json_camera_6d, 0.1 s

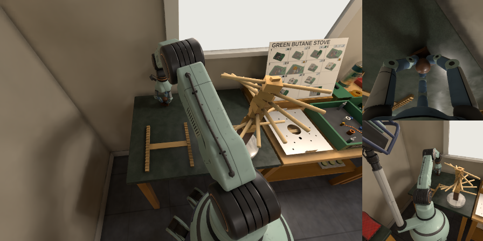R -97 -124 929, 0 63 78, 94 -27 22, 20, tips 0 -17 146, 15 9 146, -16 9 146. Base. Head -52 51. Camera 682, 0 -63 -78
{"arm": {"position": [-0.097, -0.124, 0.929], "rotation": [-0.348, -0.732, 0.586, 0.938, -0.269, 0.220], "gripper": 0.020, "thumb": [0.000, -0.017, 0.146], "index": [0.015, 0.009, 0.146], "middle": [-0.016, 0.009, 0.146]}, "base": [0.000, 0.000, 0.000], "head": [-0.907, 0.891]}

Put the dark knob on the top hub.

{"arm": {"position": [-0.087, -0.136, 0.903], "rotation": [-0.348, -0.732, 0.586, 0.938, -0.269, 0.220], "gripper": 0.005, "thumb": [0.000, -0.006, 0.140], "index": [0.001, 0.001, 0.138], "middle": [-0.002, 0.001, 0.138]}, "base": [0.000, 0.000, 0.000], "head": [-0.906, 0.891]}
